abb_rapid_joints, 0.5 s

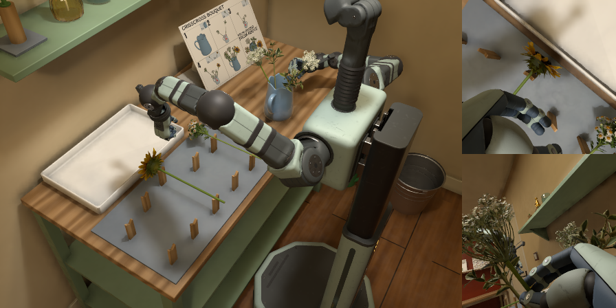R joints 146 109 20 97 8 -82 -53, 337 -325 189, -34 94 -9, 78 34 52, 3, tips 12 31 105, 20 46 106, 6 46 106, -9 34 54. L joints 144 27 24 90 31 -55 69, 523 188 229, 1 -82 -57, 1 -57 82, 20, tips 12 -23 104, 20 -55 106, 6 -56 105, -8 -34 55. Torso joints 745. Base. Camera -211 990 1184, 38 -59 -71, -84 -54 0
T_ROB_R: MoveAbsJ [145.6,108.7,19.9,96.7,7.9,-82.0,-53.5], vmax, fine, tool0;
T_ROB_R: g_MoveTo 2.6;
T_ROB_R: Set_thumb [12.5,30.8,105.0];
T_ROB_R: Set_index [19.8,46.5,105.5];
T_ROB_R: Set_middle [5.9,45.5,105.7];
T_ROB_R: Set_ring [-8.6,33.6,54.0];
T_ROB_L: MoveAbsJ [144.5,27.1,23.8,90.4,31.1,-55.4,69.2], vmax, fine, tool0;
T_ROB_L: g_MoveTo 19.9;
T_ROB_L: Set_thumb [12.3,-23.1,104.3];
T_ROB_L: Set_index [19.7,-55.5,105.6];
T_ROB_L: Set_middle [5.8,-55.8,105.2];
T_ROB_L: Set_ring [-8.0,-34.1,55.0];
Set_torso [745.4];
Set_base [0.0,0.0,0.0];

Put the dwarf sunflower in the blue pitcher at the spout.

T_ROB_R: g_MoveTo 11.6;
T_ROB_R: Set_thumb [12.4,25.4,105.0];
T_ROB_R: Set_index [19.8,52.8,105.4];
T_ROB_R: Set_middle [5.9,51.5,105.5];
T_ROB_R: Set_ring [-8.6,33.6,53.9];
T_ROB_L: Set_thumb [12.4,-23.2,104.0];
T_ROB_L: Set_index [19.7,-55.5,105.5];
T_ROB_L: Set_middle [5.8,-55.9,105.2];
T_ROB_L: Set_ring [-8.0,-34.1,54.2];
Set_base [-0.2,0.0,0.0];
